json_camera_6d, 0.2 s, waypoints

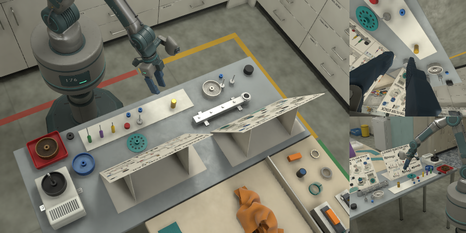R -59 -136 1522, 25 64 72, 47 -73 49, 34. Base. Camera 1444, 9 -50 -86
{"arm": {"position": [-0.059, -0.136, 1.522], "rotation": [-0.847, -0.215, 0.486, 0.468, -0.734, 0.492], "gripper": 0.034}, "base": [0.000, 0.000, 0.000]}

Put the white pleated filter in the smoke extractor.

{"arm": {"position": [-0.010, -0.156, 1.539], "rotation": [-0.888, -0.127, 0.442, 0.359, -0.791, 0.495], "gripper": 0.034}, "base": [0.000, 0.000, 0.000]}
